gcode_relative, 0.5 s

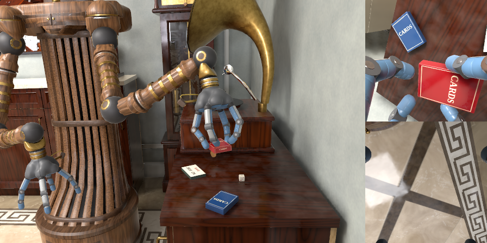R 485 74 600, 4 11 -99, 91 40 8, 195, tips 0 -110 179, 109 0 179, 0 109 179, -109 0 179. L 604 768 878, 34 16 -93, -32 -91 -27, 68, tips 0 51 179, 36 0 175, 0 -37 176, -51 -5 178. Camera 1488 723 1197, -96 -8 -27, -7 100 -4

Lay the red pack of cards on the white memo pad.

T1 G91 G1 X0.0 Y-0.1 Z0.0
T2 G91 G1 X-49.5 Y-61.7 Z-3.1 A-0.4 B0.1 C5.4 S53.5
